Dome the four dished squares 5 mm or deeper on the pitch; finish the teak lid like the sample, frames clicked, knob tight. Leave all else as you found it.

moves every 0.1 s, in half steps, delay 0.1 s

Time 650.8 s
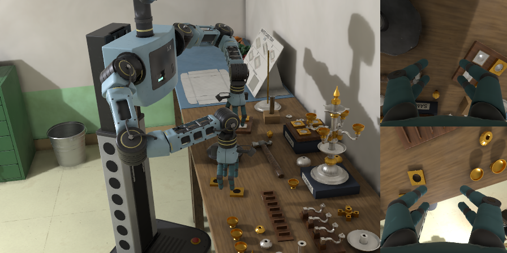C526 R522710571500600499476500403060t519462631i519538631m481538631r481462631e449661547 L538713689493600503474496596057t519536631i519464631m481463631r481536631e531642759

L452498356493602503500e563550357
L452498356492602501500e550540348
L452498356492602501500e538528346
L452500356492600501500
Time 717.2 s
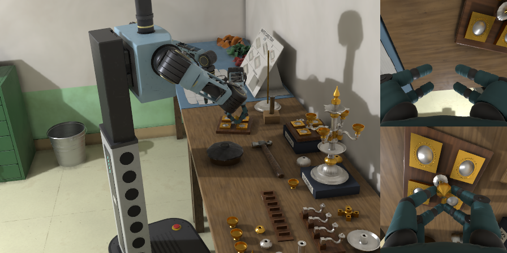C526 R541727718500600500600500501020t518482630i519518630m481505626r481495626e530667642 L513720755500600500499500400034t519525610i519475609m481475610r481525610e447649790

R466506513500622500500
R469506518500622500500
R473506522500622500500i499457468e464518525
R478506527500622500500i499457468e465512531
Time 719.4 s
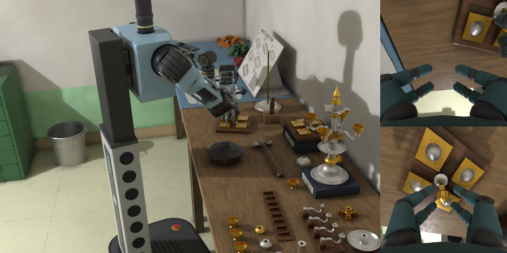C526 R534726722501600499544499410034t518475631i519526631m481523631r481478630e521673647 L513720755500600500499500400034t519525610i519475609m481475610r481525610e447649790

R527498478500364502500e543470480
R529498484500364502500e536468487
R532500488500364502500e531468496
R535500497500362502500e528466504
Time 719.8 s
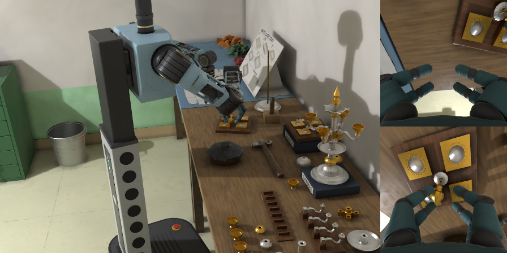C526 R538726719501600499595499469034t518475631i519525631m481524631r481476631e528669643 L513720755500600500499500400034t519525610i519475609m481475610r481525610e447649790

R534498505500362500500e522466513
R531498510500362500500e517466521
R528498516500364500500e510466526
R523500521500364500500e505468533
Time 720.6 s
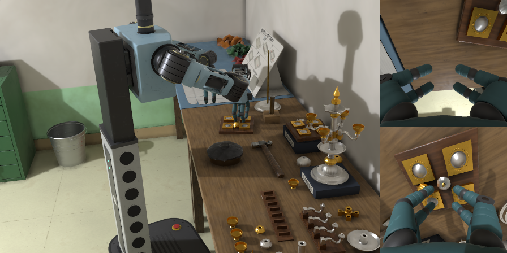C526 R548726724500600499528501596034t518475631i519525631m481524631r481475631e533658650 L513720755500600500499500400034t519525610i519475609m481475610r481525610e447649790

R490498531500362500500
R484498528500362502500
R478498525500364502500
R475498521500364500500e488484527
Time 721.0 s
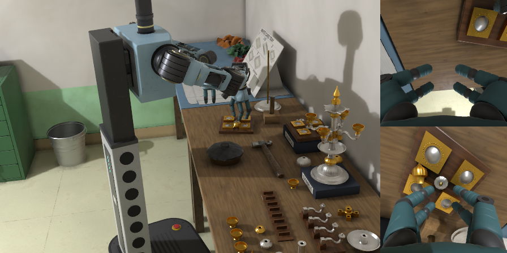C526 R546726729500600499450501587034t518475631i519525631m481524631r481475631e530655656 L513720755500600500499500400034t519525610i519475609m481475610r481525610e447649790

R470498514500364500500
R467498507500362500500
R465498501500362502500
R464500495500362502500
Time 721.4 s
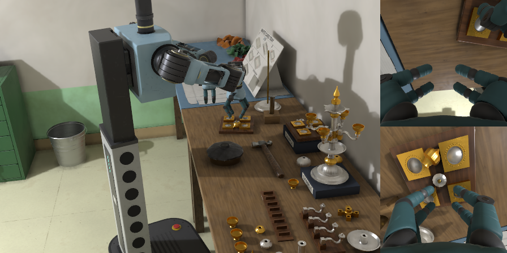C526 R542726733501600499403501525034t518475631i519525631m481524631r481475631e529653659 L513720755500600500499500400034t519525610i519475609m481475610r481525610e447649790

R467500489500364502500
R468500483500364500500e516492484
R471498476500364500500
R476498470500362502500
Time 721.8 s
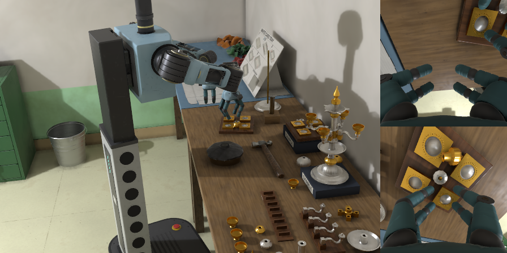C526 R536726732501600499415500448034t518475631i519525631m481524631r481475631e530653658 L513720755500600500499500400034t519525610i519475609m481475610r481525610e447649790

R482498467500362502500
R488498470500386502500
R495498479500430500500
hold
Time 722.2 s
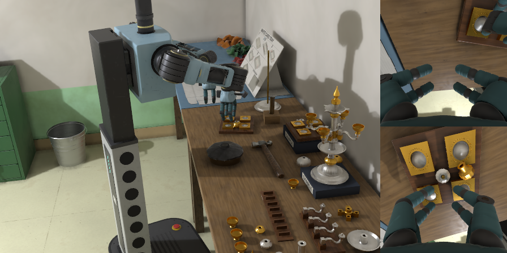C526 R533726727501600500476500403034t518475631i519525631m481524631r481475631e534651653 L513720755500600500499500400034t519525610i519475609m481475610r481525610e447649790

hold
hold
hold
R500472498500504500500t500498500i500502500m500503500r500498500
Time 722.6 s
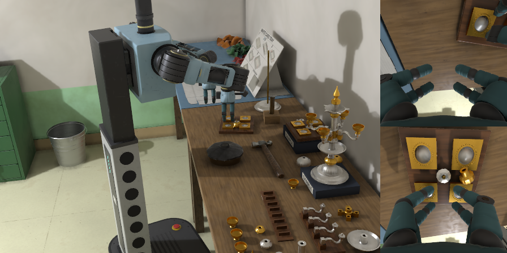C526 R533726726501600500490500401034t518475631i519525631m481524631r481475631e535651652 L513720755500600500499500400034t519525610i519475609m481475610r481525610e447649790

R501446496501512496500
R503432492506538489500e522468485
R508440487509566479500m500501500e523472479
R510460483516588476500e519484477
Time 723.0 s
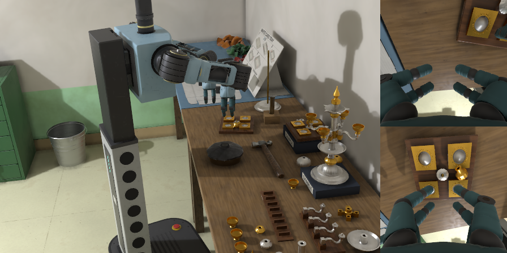C526 R534718726505600501477502403037t518473631i519527631m481527631r481473631e537648651 L513720755500600500499500400034t519525610i519475609m481475610r481525610e447649790

R511480481522600473500
R511492481528602474500
R511498481534602476500
R511498481541600480500
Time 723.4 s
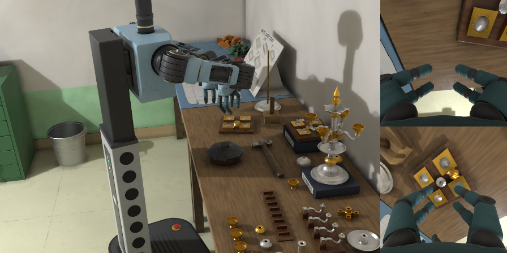C526 R536714723522597506431520431038t518473631i519527631m481527631r481473631e540647646 L513720755500600500499500400034t519525610i519475609m481475610r481525610e447649790

R511498481547598482500
R511498481553596483500
R511498481557594486500
R511498481560592490500
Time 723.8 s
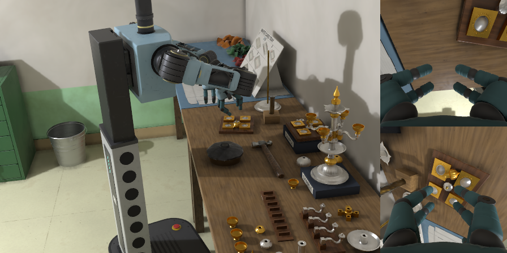C526 R539714721539591515410541487038t518473631i519527631m481527631r481473631e541651641 L513720755500600500499500400034t519525610i519475609m481475610r481525610e447649790

R511498481566588493500
R511498481569584496500
R511498481573582496500
R511498481575578501500
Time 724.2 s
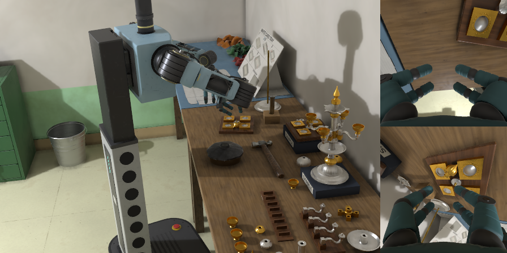C526 R541713718552581525420537548038t518473631i519527631m481527631r481473631e539659634 L513720755500600500499500400034t519525610i519475609m481475610r481525610e447649790

R508500483574572502500
R508500485564558501500
R506500489550544501500
R503498492530526500500
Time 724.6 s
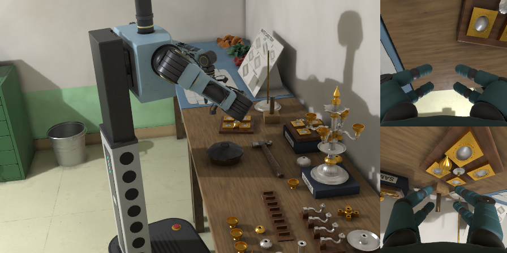C526 R543713716563570533447508585038t518473631i519527631m481527631r481473631e534668627 L513720755500600500499500400034t519525610i519475609m481475610r481525610e447649790

hold
hold
hold
hold
R499518496500498500500
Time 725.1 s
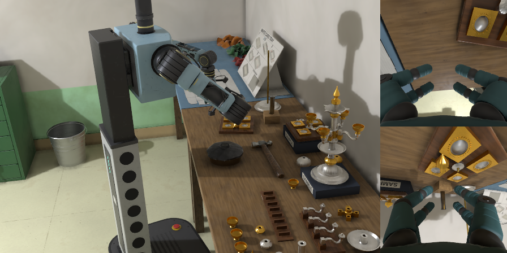C526 R543713716566567534454500589038t518473631i519527631m481527631r481473631e532671625 L513720755500600500499500400034t519525610i519475609m481475610r481525610e447649790

R499536496500496498500
R499552494500494498500e495506493
R499556494
R499552496
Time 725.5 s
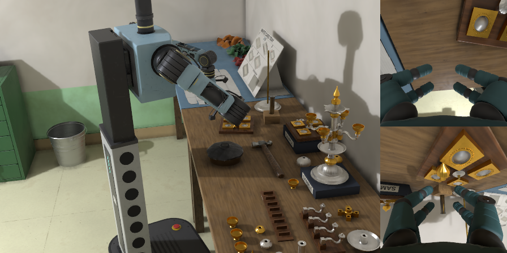C526 R543719715566567535452500588038t518473631i519527631m481527631r481473631e532672624 L513720755500600500499500400034t519525610i519475609m481475610r481525610e447649790

R498542498
R498526498
hold
hold
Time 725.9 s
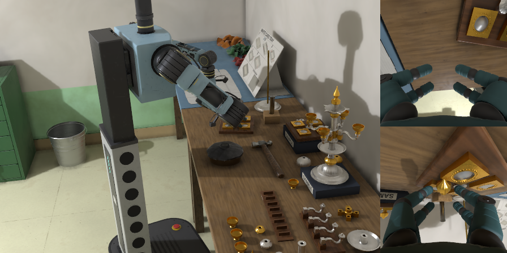C526 R543726715566567536452501588038t518473631i519527631m481527631r481473631e530673624 L513720755500600500499500400034t519525610i519475609m481475610r481525610e447649790

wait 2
Rt500505500i500490500m500495500r500505500
hold
Rt500505500i500495500m500495500r500505500
Rt500500499m500495500r500505500
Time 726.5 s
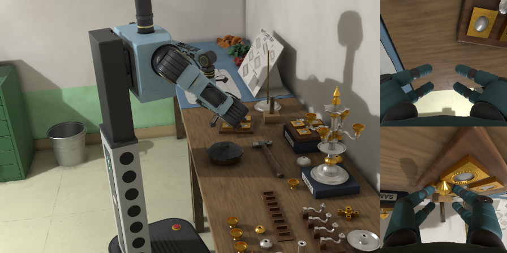C526 R543726715565567536452500588029t518476631i519521631m481524631r481476631e530673624 L513720755500600500499500400034t519525610i519475609m481475610r481525610e447649790

Rt500500499i500501500m500495500r500505500
Rt500504499i500496499m500497499r500503499
Rt500508498i500490497m500493497r500507497
Rt500507499m500495498r500505498
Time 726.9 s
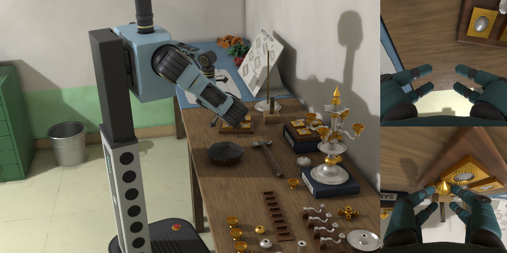C526 R543726715565567536452501588028t518476631i519521631m481519631r481481631e530673624 L513720755500600500499500400034t519525610i519475609m481475610r481525610e447649790

Ri500493498
Ri500494498m500497499r500503499
Rt500507498i500492498m500497499r500503499
Rt500508498m500496499r500504499
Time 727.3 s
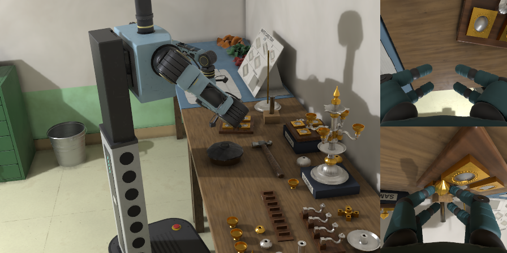C526 R543726715565567535452501588023t518477631i519517630m481514629r481486629e530673624 L513720755500600500499500400034t519525610i519475609m481475610r481525610e447649790

Rt500511497i500489496m500495498r500505498
Ri500488496m500494498r500506498
Rt500513496i500487495m500494498r500506498
Ri500486495m500495498r500505498
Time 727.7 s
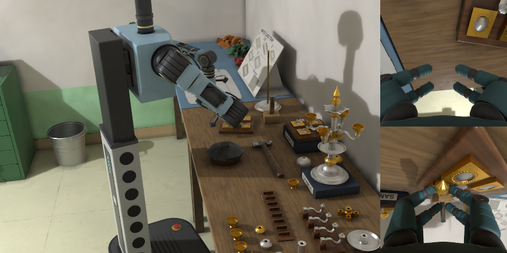C526 R543726715565567535452501588022t518478631i519516630m481509627r481491627e530673624 L513720755500600500499500400034t519525610i519475609m481475610r481525610e447649790

Rt500514495i500485494m500495498r500505498
R498494500t500514496i500483494m500495498r500505498
R498486500t500515495i500482492m500494497r500506497
R498476500t500516495i500481492m500493497r500507497
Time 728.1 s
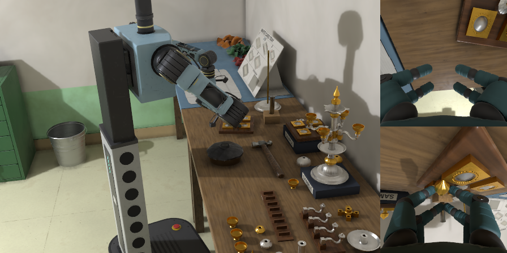C526 R543726715565567535452501588021t518479630i519516630m481506626r481494626e530673624 L513720755500600500499500400034t519525610i519475609m481475610r481525610e447649790

R498466498t500512497i500483494m500497499r500503499
R500458498t500509498i500488496m500501501r500499501
R500458498
R500470498t500494503i500512504m500511504r500489504
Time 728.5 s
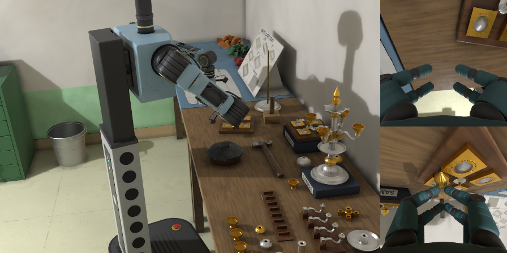C526 R543721715565567536452500588001t518489628i519506627m481507627r481493627e531672624 L513720755500600500499500400034t519525610i519475609m481475610r481525610e447649790

hold
hold
hold
hold
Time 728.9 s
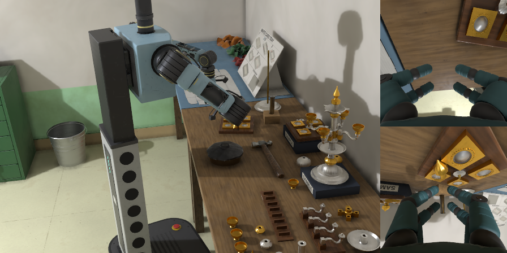C526 R543717715565567536452500588016t518483631i519516630m481516630r481484630e532671624 L513720755500600500499500400034t519525610i519475609m481475610r481525610e447649790

hold
R499506492509506507500t500491500i500509501m500509501r500491501
R498516486516510516500i500509500
R499524482520512519500
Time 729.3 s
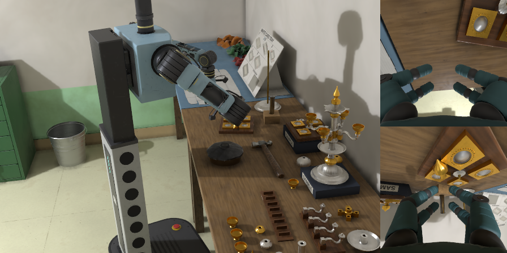C526 R543717715565567536452499588021t518481631i519519631m481519631r481481631e532671623 L513720755500600500499500400034t519525610i519475609m481475610r481525610e447649790

R499530482518510517500
R498532488512508512500
R499534492
R499530496
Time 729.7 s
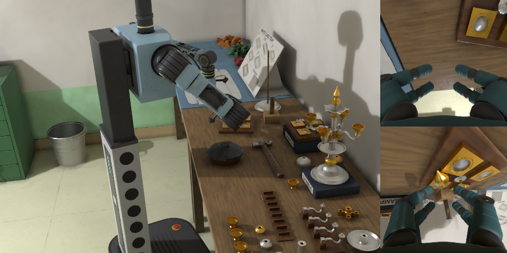C526 R543722713561569539459486590036t518474631i519526631m481526632r481474632e530673618 L513720755500600500499500400034t519525610i519475609m481475610r481525610e447649790

R498524498
hold
hold
hold
